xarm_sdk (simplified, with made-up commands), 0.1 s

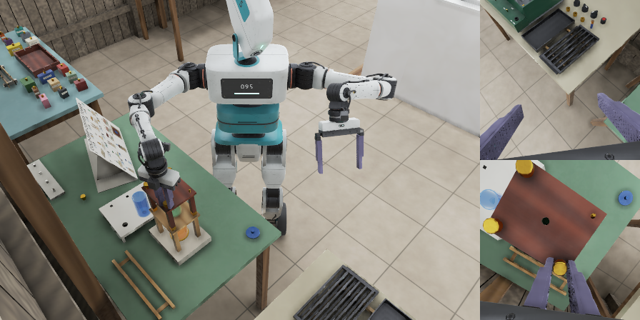R 602 -270 1060, 0 0 -100, 35 94 0, 23. L 490 332 1131, 49 9 -87, 17 -98 0, 128. Base. Camera 1415 47 2112, -70 -5 -72, -4 100 -3
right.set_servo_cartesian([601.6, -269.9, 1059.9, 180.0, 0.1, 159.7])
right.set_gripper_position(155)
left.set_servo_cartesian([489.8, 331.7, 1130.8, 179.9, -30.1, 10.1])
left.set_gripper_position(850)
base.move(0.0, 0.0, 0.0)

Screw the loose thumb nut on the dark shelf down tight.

right.set_servo_cartesian([601.7, -270.9, 1054.9, 180.0, 0.1, 138.7])
right.set_gripper_position(114)
left.set_servo_cartesian([490.5, 331.4, 1130.3, 179.9, -30.0, 10.1])
